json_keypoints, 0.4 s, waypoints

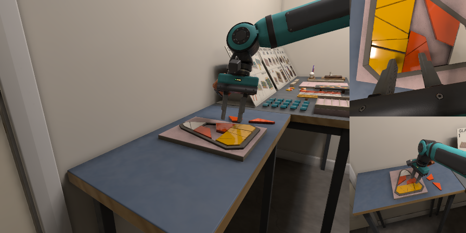R 579 357 51, -8 29 -95, 77 63 13, 36. Camera 229 828 229, 77 -57 -29, -61 -79 -4
{"arm": {"points": [588.7, 321.2, 165.4, 557.7, 338.8, 47.5, 600.9, 374.3, 54.9]}}

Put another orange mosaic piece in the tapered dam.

{"arm": {"points": [585.8, 271.7, 169.0, 573.5, 264.3, 46.6, 586.3, 318.5, 55.0]}}
